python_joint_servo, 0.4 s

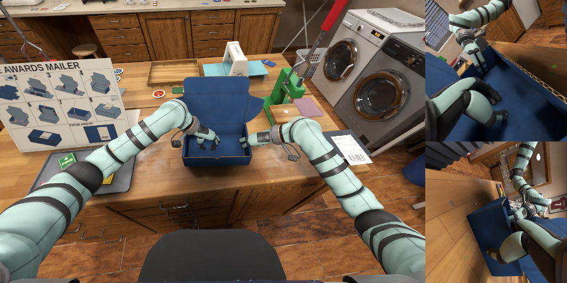R joints 23 35 -18 104 98 -77 -52, 463 -133 27, 41 24 -88, -11 97 21, 4, tips 13 31 103, 22 47 104, 4 48 104. L joints 48 27 -43 90 94 -84 -10, 459 13 14, 0 0 -100, -9 100 0, 20, tips 13 -24 104, 18 -56 105, 4 -58 105. Torso joints 291. Base. Head -1 49. Camera 107 -2 531, 59 -1 -81, -1 -100 0
right.servo_j([0.406, 0.610, -0.314, 1.821, 1.712, -1.343, -0.913])
right.gripper.move(0.004)
right.move_thumb(0.013, 0.031, 0.103)
right.move_index(0.022, 0.047, 0.104)
right.move_middle(0.004, 0.048, 0.104)
left.servo_j([0.842, 0.471, -0.745, 1.569, 1.639, -1.458, -0.167])
left.gripper.move(0.020)
left.move_thumb(0.013, -0.024, 0.104)
left.move_index(0.018, -0.056, 0.105)
left.move_middle(0.004, -0.058, 0.105)
torso.move(0.291)
base.move(0.000, 0.000, 0.000)
head.move(-0.009, 0.859)

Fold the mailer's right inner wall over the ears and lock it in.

right.servo_j([0.377, 0.593, -0.310, 1.857, 1.625, -1.307, -0.933])
right.gripper.move(0.000)
right.move_thumb(0.016, 0.056, 0.092)
right.move_index(0.017, 0.031, 0.097)
right.move_middle(0.004, 0.040, 0.101)
left.servo_j([0.831, 0.466, -0.748, 1.553, 1.625, -1.449, -0.189])
left.gripper.move(0.024)
left.move_thumb(0.012, -0.021, 0.104)
left.move_index(0.018, -0.058, 0.105)
head.move(-0.011, 0.858)
